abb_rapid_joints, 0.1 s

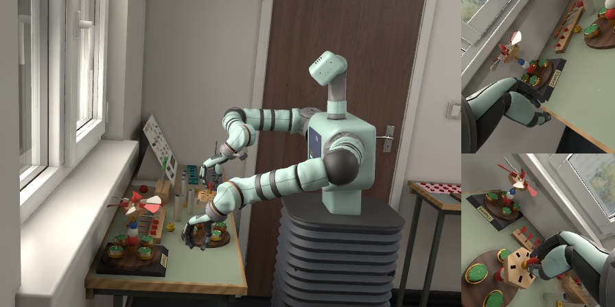R joints 93 25 -74 104 89 -114 133, 465 62 196, 0 -1 -100, 100 2 0, 8, tips 12 28 104, 20 49 105, 5 48 105. L joints 61 92 -74 104 97 -33 13, 499 377 113, 0 0 -100, -91 42 0, 19, tips 13 -24 105, 20 -55 105, 5 -55 105. Torso joints 241. Base. Camera 532 1634 689, -8 -97 -23, -99 6 9
T_ROB_R: MoveAbsJ [93.4,25.0,-74.4,103.8,88.6,-114.0,133.3], vmax, fine, tool0;
T_ROB_R: g_MoveTo 8.4;
T_ROB_R: Set_thumb [12.0,27.5,104.0];
T_ROB_R: Set_index [19.8,49.0,105.4];
T_ROB_R: Set_middle [5.2,48.1,105.3];
T_ROB_L: MoveAbsJ [61.0,91.7,-74.3,104.5,96.5,-32.7,12.9], vmax, fine, tool0;
T_ROB_L: g_MoveTo 18.8;
T_ROB_L: Set_thumb [12.8,-23.8,104.8];
T_ROB_L: Set_index [19.8,-55.4,105.4];
T_ROB_L: Set_middle [5.5,-54.9,105.2];
Set_torso [240.8];
Set_base [0.0,0.0,0.0];

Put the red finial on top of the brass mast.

T_ROB_R: MoveAbsJ [92.9,24.8,-74.7,103.7,87.9,-113.7,133.3], vmax, fine, tool0;
T_ROB_R: g_MoveTo 0.0;
T_ROB_R: Set_thumb [12.8,39.3,100.1];
T_ROB_R: Set_index [18.9,42.0,103.1];
T_ROB_R: Set_middle [4.8,43.5,103.1];
T_ROB_L: g_MoveTo 18.9;
T_ROB_L: Set_thumb [13.0,-23.7,104.8];
T_ROB_L: Set_index [19.8,-55.5,105.6];
T_ROB_L: Set_middle [5.5,-55.1,105.5];
Set_base [0.0,-0.1,0.0];
